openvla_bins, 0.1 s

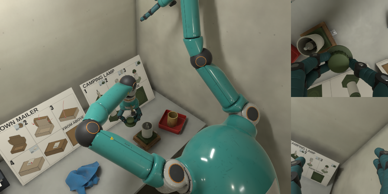R 18 -414 1084, -62 9 78, 39 -83 40, 126, tips 0 -75 146, 12 74 147, -12 74 147. L -77 112 1165, -1 72 69, -96 18 -20, 32, tips 0 25 145, 12 -24 146, -12 -24 146. Camera 1864, 0 -73 -69

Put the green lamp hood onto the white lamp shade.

128 128 128 128 128 128 255 128 128 128 128 128 128 128 128 128 145 126 130 129 118 119 34 128 128 128 128 128 128 128 128 128
